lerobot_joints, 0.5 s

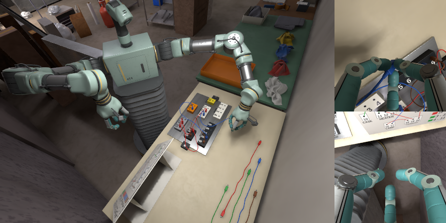R joints 126 30 -104 104 -92 106 -54, 436 -118 402, 0 0 -100, 0 -100 0, 23, tips 0 -19 146, 17 9 147, -17 10 147. L joints 116 62 -147 82 -69 56 -68, 513 470 143, 18 -24 -95, 60 -74 30, 9, tips 0 15 147, 11 -1 143, -11 0 143. Torso joints 438. Base. Camera 858 50 947, -59 8 -80, 27 96 -10
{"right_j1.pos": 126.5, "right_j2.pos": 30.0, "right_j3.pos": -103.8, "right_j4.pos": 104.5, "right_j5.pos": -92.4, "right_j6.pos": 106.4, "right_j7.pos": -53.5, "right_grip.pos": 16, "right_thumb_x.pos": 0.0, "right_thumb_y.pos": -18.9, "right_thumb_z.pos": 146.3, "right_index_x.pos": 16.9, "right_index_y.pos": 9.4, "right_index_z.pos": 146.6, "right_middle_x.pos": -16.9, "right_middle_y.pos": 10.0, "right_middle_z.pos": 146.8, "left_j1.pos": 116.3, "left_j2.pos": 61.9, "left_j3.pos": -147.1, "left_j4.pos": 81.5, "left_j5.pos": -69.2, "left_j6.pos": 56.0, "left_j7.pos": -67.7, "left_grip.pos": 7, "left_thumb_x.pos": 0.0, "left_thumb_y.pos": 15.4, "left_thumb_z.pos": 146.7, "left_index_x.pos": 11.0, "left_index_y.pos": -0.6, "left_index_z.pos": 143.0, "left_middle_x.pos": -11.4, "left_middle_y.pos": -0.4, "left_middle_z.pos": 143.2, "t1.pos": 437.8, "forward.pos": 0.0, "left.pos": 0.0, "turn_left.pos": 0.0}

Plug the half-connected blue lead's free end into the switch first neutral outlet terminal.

{"right_j1.pos": 126.5, "right_j2.pos": 30.1, "right_j3.pos": -103.8, "right_j4.pos": 104.5, "right_j5.pos": -92.5, "right_j6.pos": 106.4, "right_j7.pos": -53.6, "right_grip.pos": 16, "right_thumb_x.pos": 0.0, "right_thumb_y.pos": -19.0, "right_thumb_z.pos": 146.3, "right_index_x.pos": 17.0, "right_index_y.pos": 9.4, "right_index_z.pos": 146.5, "right_middle_x.pos": -16.6, "right_middle_y.pos": 9.8, "right_middle_z.pos": 146.7, "left_j1.pos": 121.0, "left_j2.pos": 53.8, "left_j3.pos": -149.0, "left_j4.pos": 89.8, "left_j5.pos": -83.3, "left_j6.pos": 65.1, "left_j7.pos": -62.0, "left_grip.pos": 0, "left_thumb_x.pos": 0.0, "left_thumb_y.pos": 15.1, "left_thumb_z.pos": 146.6, "left_index_x.pos": -4.1, "left_index_y.pos": 1.6, "left_index_z.pos": 134.7, "left_middle_x.pos": 5.6, "left_middle_y.pos": 1.7, "left_middle_z.pos": 134.2, "t1.pos": 437.9, "forward.pos": 0.1, "left.pos": -0.1, "turn_left.pos": 0.0}
